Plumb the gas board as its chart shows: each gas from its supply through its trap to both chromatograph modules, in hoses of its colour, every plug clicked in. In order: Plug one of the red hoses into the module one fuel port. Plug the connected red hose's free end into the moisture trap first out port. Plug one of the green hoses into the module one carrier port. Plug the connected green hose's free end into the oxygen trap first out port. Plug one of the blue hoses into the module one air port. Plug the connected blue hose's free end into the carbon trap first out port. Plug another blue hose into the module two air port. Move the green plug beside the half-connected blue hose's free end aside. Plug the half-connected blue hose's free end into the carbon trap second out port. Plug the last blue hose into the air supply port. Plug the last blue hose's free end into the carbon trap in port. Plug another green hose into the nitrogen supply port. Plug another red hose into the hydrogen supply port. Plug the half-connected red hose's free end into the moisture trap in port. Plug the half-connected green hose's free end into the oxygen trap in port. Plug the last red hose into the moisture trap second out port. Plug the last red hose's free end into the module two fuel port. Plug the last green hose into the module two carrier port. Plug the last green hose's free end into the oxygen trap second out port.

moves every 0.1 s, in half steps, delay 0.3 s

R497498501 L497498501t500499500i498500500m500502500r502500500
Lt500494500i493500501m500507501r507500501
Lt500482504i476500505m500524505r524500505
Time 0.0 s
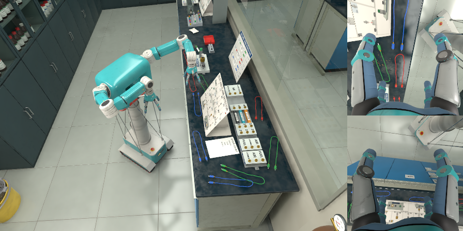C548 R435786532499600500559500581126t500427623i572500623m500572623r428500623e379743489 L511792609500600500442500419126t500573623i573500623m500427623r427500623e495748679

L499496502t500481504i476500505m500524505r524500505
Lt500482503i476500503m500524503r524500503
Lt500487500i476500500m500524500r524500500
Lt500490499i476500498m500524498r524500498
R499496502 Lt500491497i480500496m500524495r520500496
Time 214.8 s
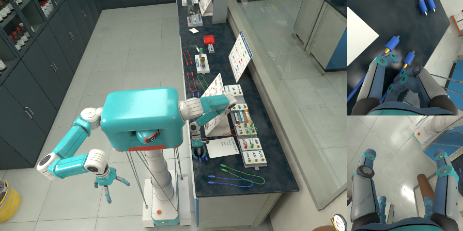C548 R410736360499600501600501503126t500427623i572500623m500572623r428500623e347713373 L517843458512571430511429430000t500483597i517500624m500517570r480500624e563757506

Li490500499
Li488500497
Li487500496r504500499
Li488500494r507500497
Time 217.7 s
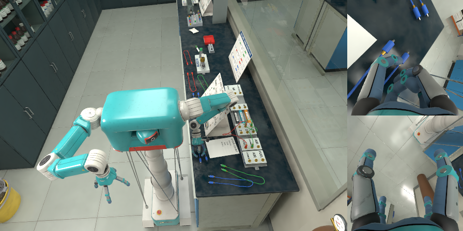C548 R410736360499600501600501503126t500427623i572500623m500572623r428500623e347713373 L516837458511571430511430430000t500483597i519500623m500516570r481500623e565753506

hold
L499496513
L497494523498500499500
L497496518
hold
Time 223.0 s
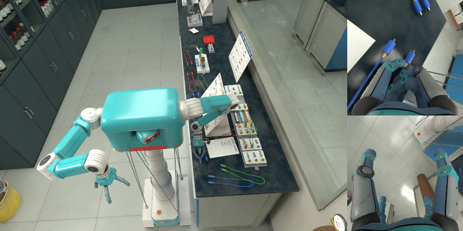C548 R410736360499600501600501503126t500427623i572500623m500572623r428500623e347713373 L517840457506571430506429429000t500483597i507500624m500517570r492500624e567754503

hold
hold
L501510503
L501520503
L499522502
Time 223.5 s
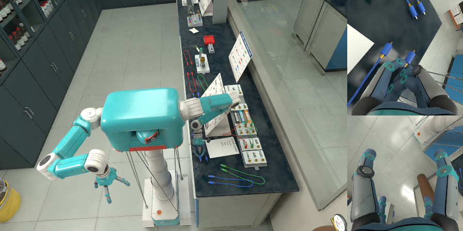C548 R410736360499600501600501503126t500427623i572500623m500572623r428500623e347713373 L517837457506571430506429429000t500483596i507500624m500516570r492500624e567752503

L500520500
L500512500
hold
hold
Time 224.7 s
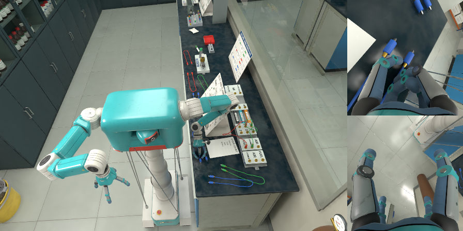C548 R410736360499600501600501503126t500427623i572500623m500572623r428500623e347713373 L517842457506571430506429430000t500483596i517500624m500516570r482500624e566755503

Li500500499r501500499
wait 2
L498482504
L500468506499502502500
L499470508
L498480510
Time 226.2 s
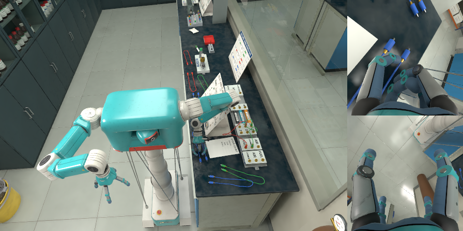C548 R410736360499600501600501503126t500427623i572500623m500572623r428500623e347713373 L517836460505571429506429430000t500483597i519500623m500517569r481500623e567751504

L500514489500498500500
L500518494
L499520497500498500500
L501516498
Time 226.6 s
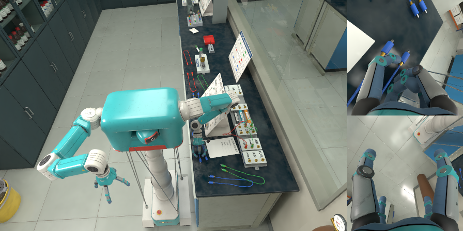C548 R410736360499600501600501503126t500427623i572500623m500572623r428500623e347713373 L517839457507571430507429430000t500483596i519500623m500516570r481500623e566753504

L500512500
L500506500
L500502500
Li501500501
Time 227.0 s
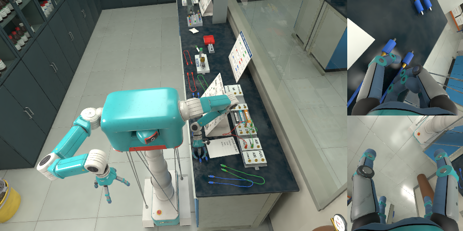C548 R410736360499600501600501503126t500427623i572500623m500572623r428500623e347713373 L517843457507571430507429430000t500483597i519500623m500517570r481500623e565756504

hold
Li502500502r499500500
L500498500i503500502
Li504500503
Li504500502
Li505500502
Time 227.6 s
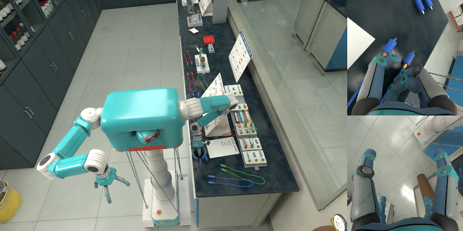C548 R410736360499600501600501503126t500427623i572500623m500572623r428500623e347713373 L517843457508571430507429430000t500483596i520500624m500517570r480500623e565756504

Li505500501
hold
Li505500500r509500500
Li490500500r510500500
Lr510500500
Lr508500499
L499500502i494500500r506500500
hold
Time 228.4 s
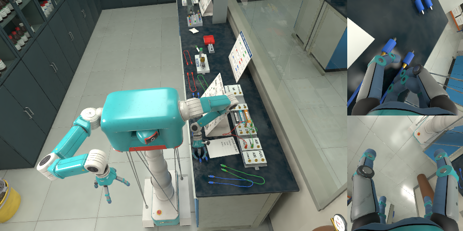C548 R410736360499600501600501503126t500427623i572500623m500572623r428500623e347713373 L517843457508571430507429430000t500483597i518500624m500517570r486500623e565756504

Lr502500500
hold
Lr501500499
Lr502500498
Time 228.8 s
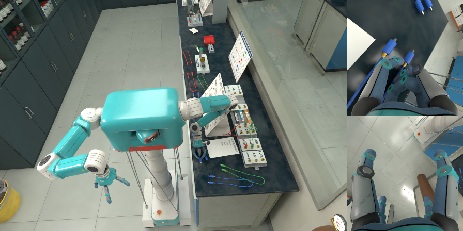C548 R410736360499600501600501503126t500427623i572500623m500572623r428500623e347713373 L517843457508571430507429430000t500483596i512500624m500517570r492500624e565756504

hold
Lr502500498
Lr502500499
Lr501500501
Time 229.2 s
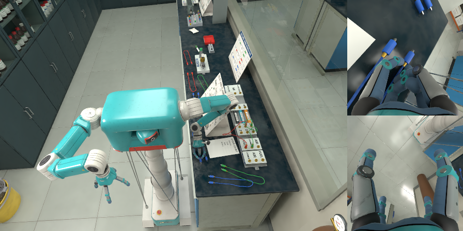C548 R410736360499600501600501503126t500427623i572500623m500572623r428500623e347713373 L517843457508571430507429430000t500483597i512500625m500517569r494500622e565756504

Li497500498r495500500
Li499500497r490500500
Li503500498r490500500
Li506500498r493500499
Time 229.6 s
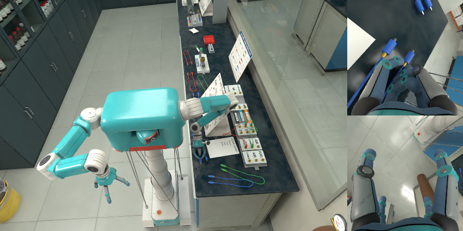C548 R410736360499600501600501503126t500427623i572500623m500572623r428500623e347713373 L517843457508571430507429430000t500483596i512500624m500516570r493500623e565756504

Li504500500r499500500
Li501500501
Lr502500501
Li499500501
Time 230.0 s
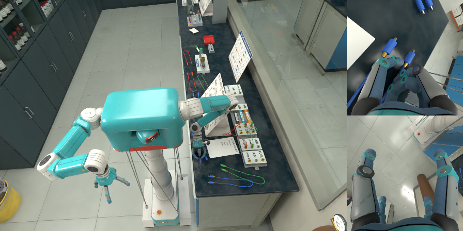C548 R410736360499600501600501503126t500427623i572500623m500572623r428500623e347713373 L517843457507571430507429430000t500483597i514500621m500517570r485500622e565756504

Li499500501r501500501
Li498500501
Li498500501
Li498500501
hold
Li501500500
Li502500499
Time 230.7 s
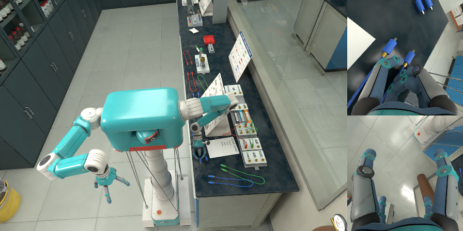C548 R410736360499600501600501503126t500427623i572500623m500572623r428500623e347713373 L517843457508571430507429430000t500483597i512500624m500517570r486500623e565756504

L501498498i503500498
L501498498i504500498
Li502500499
Li500500501
hold
Li492500500r506500500
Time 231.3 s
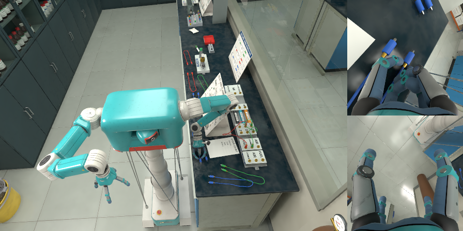C548 R410736360499600501600501503126t500427623i572500623m500572623r428500623e347713373 L517843457507571430507429430000t500483597i514500622m500517569r486500623e565756504

Li492500500r507500500
hold
hold
Li496500499r505500498
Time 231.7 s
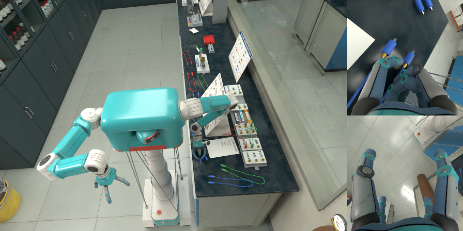C548 R410736360499600501600501503126t500427623i572500623m500572623r428500623e347713373 L517843457507571430507429430000t500483596i509500623m500517570r490500624e565756504

Li494500499r507500497
Li492500498r508500496
Li491500497r509500495
Li490500496r511500495
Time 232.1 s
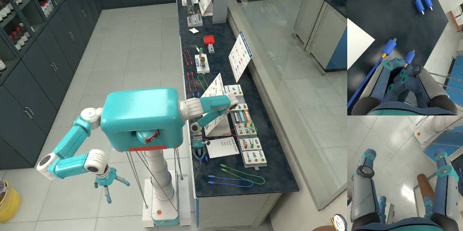C548 R410736360499600501600501503126t500427623i572500623m500572623r428500623e347713373 L517843457507571430507429430000t500483597i508500624m500517569r492500624e565756504

Li490500494r512500494
Lr513500493
hold
hold
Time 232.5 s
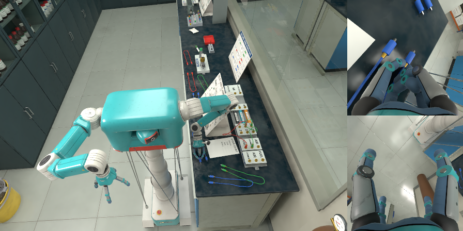C548 R410736360499600501600501503126t500427623i572500623m500572623r428500623e347713373 L517843457507571430507429430000t500483596i507500625m500516570r492500624e565756504

L500492500
L500482500
L500470500
L499466502
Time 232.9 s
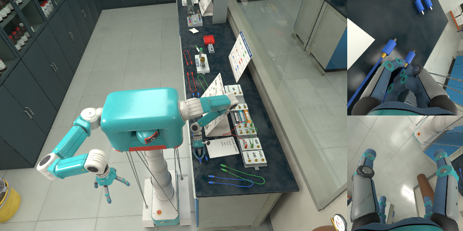C548 R410736360499600501600501503126t500427623i572500623m500572623r428500623e347713373 L517842457507571430507429430000t500483597i508500624m500517570r493500624e565756504

L499476502
L500490500
hold
hold
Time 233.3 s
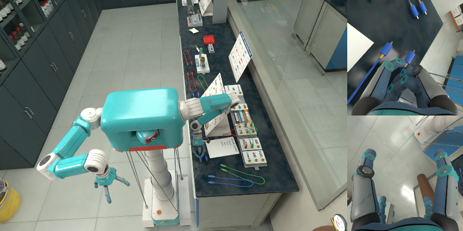C548 R410736360499600501600501503126t500427623i572500623m500572623r428500623e347713373 L517837457507571430507429429000t500483596i508500624m500516570r493500624e567752504

L500478500501500498500
L503460497503500497500
L521464485509498495500
L545478469513496495500
L567486454513496495500
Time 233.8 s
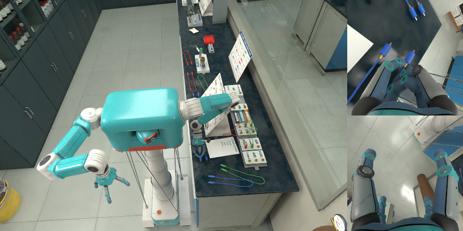C548 R410736360499600501600501503126t500427623i572500623m500572623r428500623e347713373 L517834456508571430507430429000t500483596i508500624m500516570r493500624e568749504

L582488444513496495500e551456426
L589488438513496495500
L593490433513494495500
L598490433512494497500
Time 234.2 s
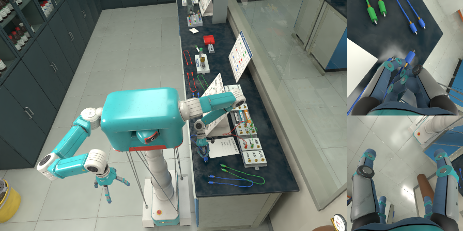C548 R410736360499600501600501503126t500427623i572500623m500572623r428500623e347713373 L528830449513577437506436423000t500483597i508500624m500517569r493500624e577741493

L600490433512494498500
L603490435513494499500
L604490439513492499500
L604488453515492500500
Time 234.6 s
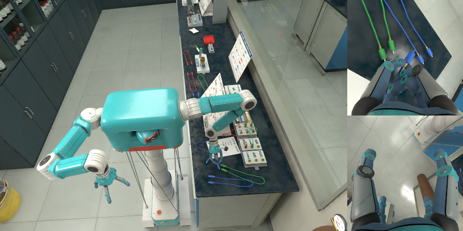C548 R410736360499600501600501503126t500427623i572500623m500572623r428500623e347713373 L549828434517582445507444418000t500483596i508500624m500516570r493500624e585726475

L604484470519490501500
L601480503524488504500
L590476538527486507500
L567474574528486510500
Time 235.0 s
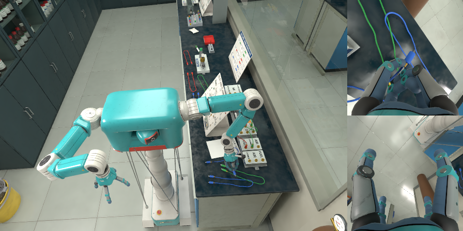C548 R410736360499600501600501503126t500427623i572500623m500572623r428500623e347713373 L572826422520588456512453412000t500483597i508500624m500516570r493500624e585712463

L544474597527486509500
L525478591521490507500
L509486571515494506500
L503490555511496505500
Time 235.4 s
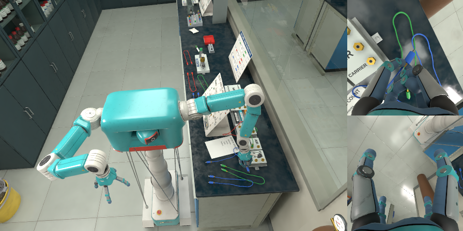C548 R410736360499600501600501503126t500427623i572500623m500572623r428500623e347713373 L590821433518596477524473407000t500483596i508500624m500516570r493500624e581698457

L500492541509496504500
L498494525
hold
hold
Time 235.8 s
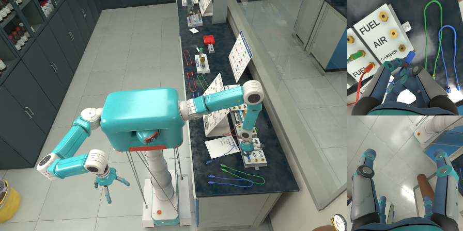C548 R410736360499600501600501503126t500427623i572500623m500572623r428500623e347713373 L592819448515598489530485406000t500483596i508500624m500516570r493500624e580694456

hold
B501500500
B509500500
B524500500
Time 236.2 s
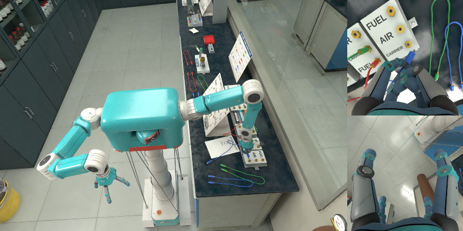C548 R410736360499600501600501503126t500427623i572500623m500572623r428500623e347713373 L592819449514598490530486406000t500483597i508500624m500517570r493500624e580694457

B538500500
B546500500
B548500500
B544500500
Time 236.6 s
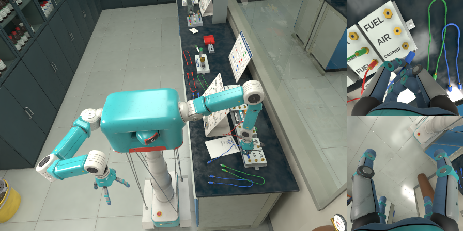C548 R411735354499600500600501503126t500427623i572500623m500572623r428500623e347713363 L592818443514598489530485406000t500483596i508500624m500516570r493500624e580694447

B534500500
B518500500
hold
hold
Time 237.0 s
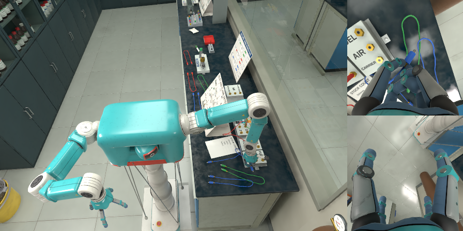C548 R411736331499600501600501503126t500427623i572500623m500572623r428500623e348713345 L593819421514598490530486406000t500483596i508500624m500516570r493500624e581694429

hold
hold
hold
hold
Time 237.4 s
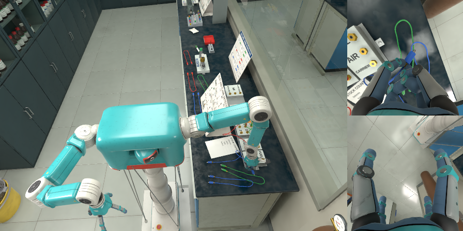C548 R411736331499600500600501504126t500427623i572500623m500572623r428500623e348713343 L593818420514598490530486406000t500483597i508500624m500517570r493500624e581694427

hold
hold
hold
hold
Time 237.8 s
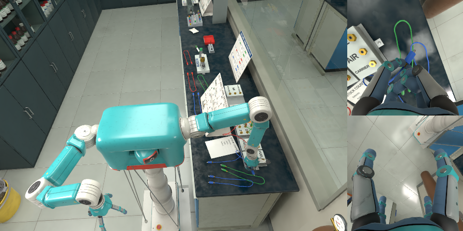C548 R411736330499600501600501503126t500427623i572500623m500572623r428500623e348713343 L593818420514598490530486406000t500483596i508500624m500516570r493500624e581694427

L500494522504498502500
L499490543507496503500
L500488556510496506500
L501486564512496507500
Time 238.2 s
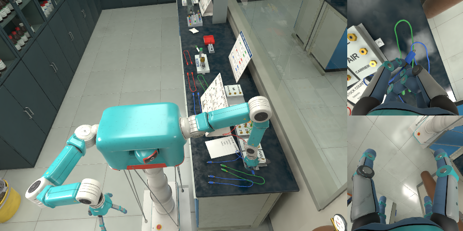C548 R411736330499600501600501503126t500427623i572500623m500572623r428500623e348713344 L593818420514598490530486406000t500483596i508500624m500516570r493500624e581693427

L504484569516496509500
L505480576520494510500
L510476580521494511500
L513472582522492514500
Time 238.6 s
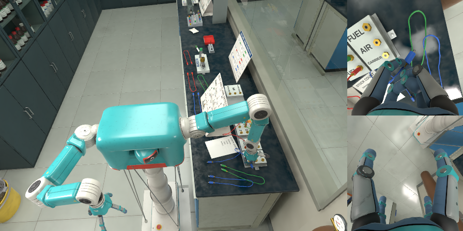C548 R411736330499600501600501503126t500427623i572500623m500572623r428500623e348713344 L593816433510599499533496406000t500483597i508500624m500517569r493500624e580691430

L519468584527492518500
L526460583531492519500
L535452571535492521500
L543448557536492522500
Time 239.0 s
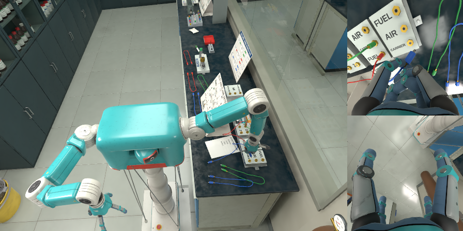C548 R411736330499600501600501503126t500427623i572500623m500572623r428500623e348713344 L595811451500599516538515409000t500483596i508500624m500516570r493500624e578688437

L551446539536494522500
L558452522536496522500
L561480515538498523500
L558514511539498521500
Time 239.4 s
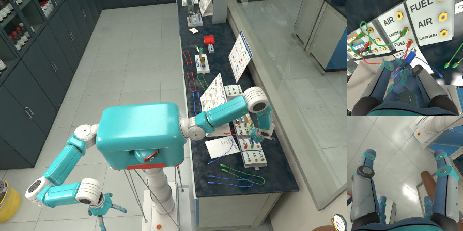C548 R411736330499600501600501503126t500427623i572500623m500572623r428500623e348713344 L603800466483590541539544419000t500483597i508500624m500516570r493500624e579689436

L544556508525498513500
L528584505509500504500
L513582505
L505568504
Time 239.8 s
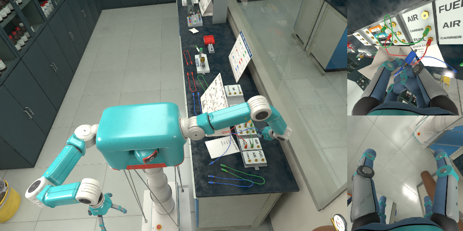C548 R411736330499600501600501503126t500427623i572500623m500572623r428500623e348713344 L616799469469572562532569435000t500483596i508500624m500516570r493500624e586709431

L504554502500500500500
L502540501
L500520500
hold
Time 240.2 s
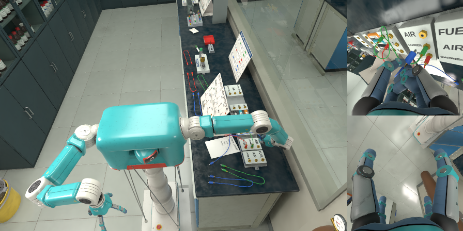C548 R411736330499600501600501503126t500427623i572500623m500572623r428500623e348713344 L618817470468570563531571437000t500483596i508500624m500516570r493500624e587726430

L499498502
hold
L500500500502502501500
L502504501511502505500
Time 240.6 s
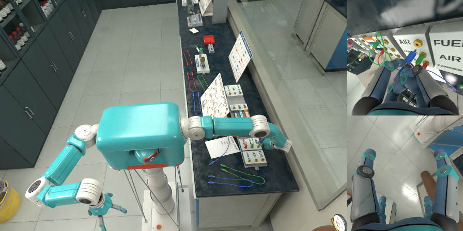C548 R411736330499600501600501503126t500427623i572500623m500572623r428500623e348713344 L618820470468570563531571437000t500483597i508500624m500517570r493500624e587729429

L502508501518500508500
L503512499515500506500
L500512500509500504500
L499506502
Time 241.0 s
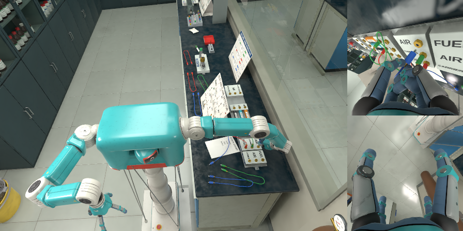C548 R411736330499600501600501503126t500427623i572500623m500572623r428500623e348713344 L619821470466565569529576442000t500483596i508500624m500516570r493500624e587734428

L499500502
hold
hold
L500500500
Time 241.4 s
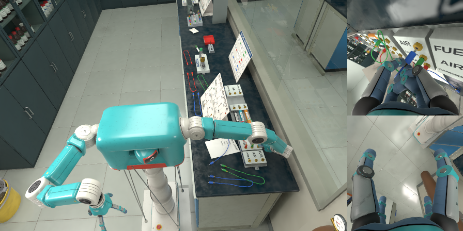C548 R411736330499600501600501503126t500427623i572500623m500572623r428500623e348713344 L619823470465561571528579445000t500483596i508500624m500516570r493500624e586739428

hold
L499504502
L499504502
L500504500
L500504500
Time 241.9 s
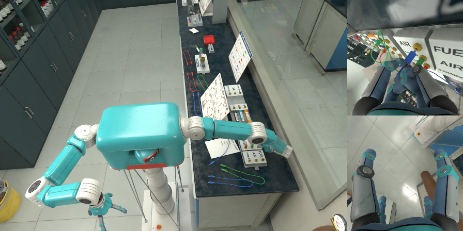C548 R411736330499600501600501503126t500427623i572500623m500572623r428500623e348713344 L619823470465561571528579445000t500483597i508500624m500517569r493500624e586740428

hold
hold
hold
L500506500
